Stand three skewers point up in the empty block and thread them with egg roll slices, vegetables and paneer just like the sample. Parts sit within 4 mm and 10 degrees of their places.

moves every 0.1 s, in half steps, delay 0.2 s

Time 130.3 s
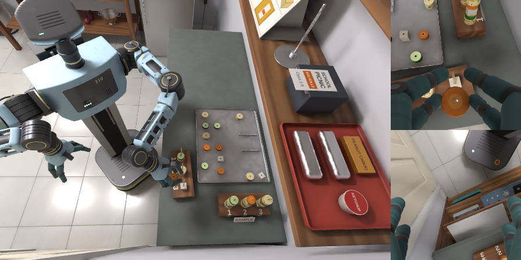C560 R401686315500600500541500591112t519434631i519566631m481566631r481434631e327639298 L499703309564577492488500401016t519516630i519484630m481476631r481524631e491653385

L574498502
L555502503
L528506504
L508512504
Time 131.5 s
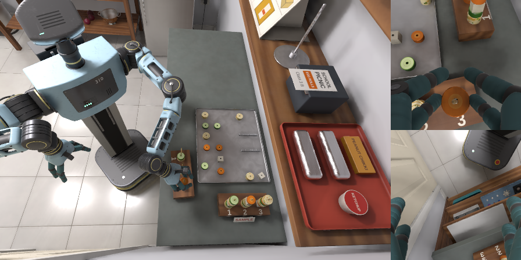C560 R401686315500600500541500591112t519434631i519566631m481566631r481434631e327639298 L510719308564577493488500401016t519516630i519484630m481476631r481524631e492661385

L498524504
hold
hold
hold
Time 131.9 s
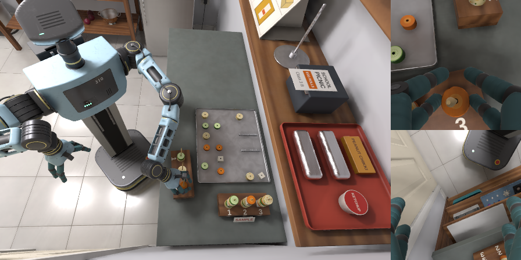C560 R401686315500600500541500591112t519434631i519566631m481566631r481434631e327639298 L510731308564577492488500401016t519516630i519484630m481476631r481524631e490667384

hold
hold
L501498504
L502498506
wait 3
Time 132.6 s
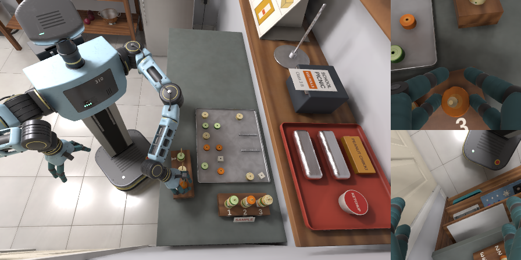C560 R401686315500600500541500591112t519434631i519566631m481566631r481434631e327639298 L510732308564577492488500401016t519516630i519484630m481476631r481524631e490667384

hold
L500500503t500506501i500494501m500502499r500498499
Lt500515502i500484502m500492500r500508500
Lt500521501i500478501m500486500r500514500
Li500481501m500486500r500515500
Lt500510500r500510500
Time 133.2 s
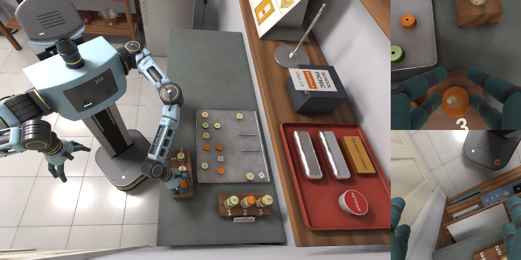C560 R401686315500600500541500591112t519434631i519566631m481566631r481434631e327639298 L510732308564577492488500401026t519522631i519480630m481475631r481525631e490667384

hold
hold
hold
L500490503
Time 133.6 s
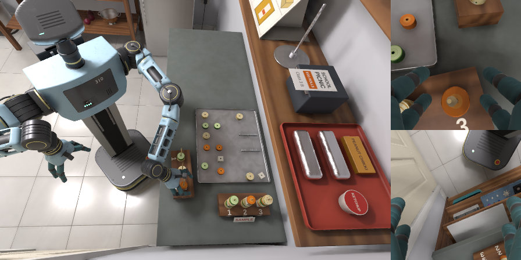C560 R401686315500600500541500591112t519434631i519566631m481566631r481434631e327639298 L510732308564577492488500401061t519539631i519461631m481461631r481539631e490667384

L500478503
L495446504
L491414504
L482388506
L474378512
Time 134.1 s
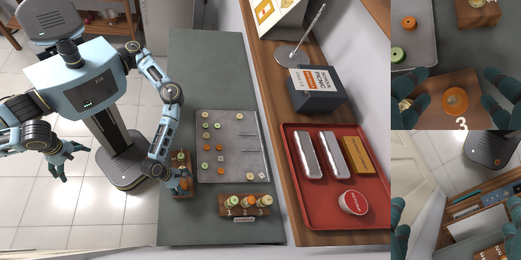C560 R401686315500600500541500591112t519434631i519566631m481566631r481434631e327639298 L510729308563577492488500401061t519539632i519461631m481461631r481539631e491666385

L477380525
L487390545502498499500
L507420575502490499500
L527452602500482500500
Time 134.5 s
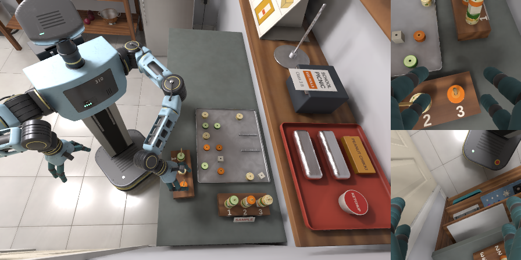C560 R401686315500600500541500591112t519434631i519566631m481566631r481434631e327639298 L506709309564577492487500401062t519539632i519461631m481461631r481539631e493656387

L542478619500474500500
L550492625500470500500
L551498627503464500500e541478577
L548504627503462500500e531462577
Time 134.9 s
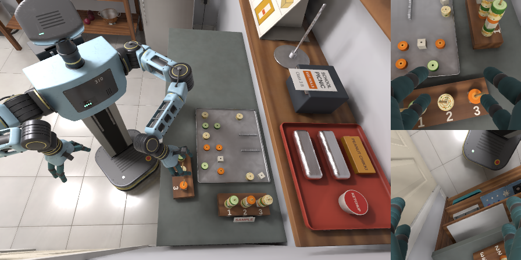C560 R401686315500600501541500591112t519434631i519566631m481566631r481434631e327639298 L509699323564577496495499400062t519539632i519461631m481461631r481539631e501650397

L548510627503460500500e525464576
L547518625501458502500e521472574
L549528624501456502500e519484571
L549538621501456502500e519498571
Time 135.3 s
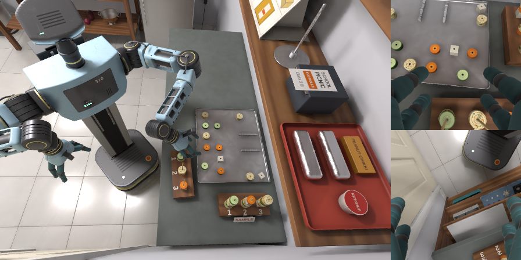C560 R401686315500600501541500591112t519434631i519566631m481566631r481434631e327639298 L517699344564576509515499401062t519539632i519461631m481461631r481539631e507645411

L547548618502456499500
L543560613503456500500
L539570608502456499500
L537578602500456500500
